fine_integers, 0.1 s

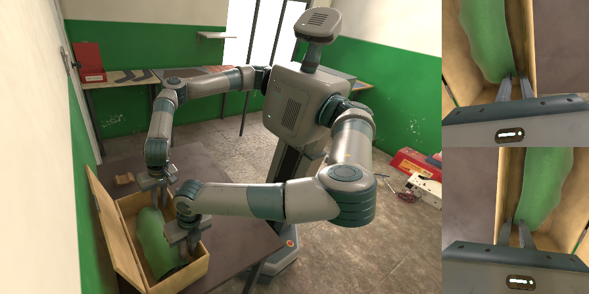R 692 -10 65, 4 0 -100, 100 2 4, 20. L 687 209 64, 4 0 -100, -100 -3 -4, 20. Base. Camera 850 526 739, -50 -65 -58, -83 55 10
69215,-1032,6460,21769,22307,435,2025,68737,20901,6411,-22343,21725,-426,2042,0,0,0

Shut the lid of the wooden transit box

69253,-906,6504,21763,22307,424,2025,68743,20813,6481,-22350,21728,-426,2042,1,-2,0
